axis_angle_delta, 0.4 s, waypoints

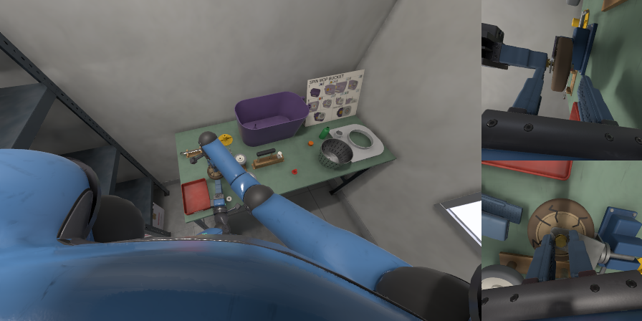R 469 232 116, 0 0 -100, 64 77 0, 22. L 394 197 77, 94 34 0, 0 0 -100, 47. Base. Camera 97 15 853, 51 11 -85, 21 -98 0

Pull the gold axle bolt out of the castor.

right position: -0.1 0.0 -0.1; rotation: 0.01 0.01 -1.00 5.3; gripper: 0.0
left position: 0.0 0.0 0.0
base: 0.0 0.0 0.0
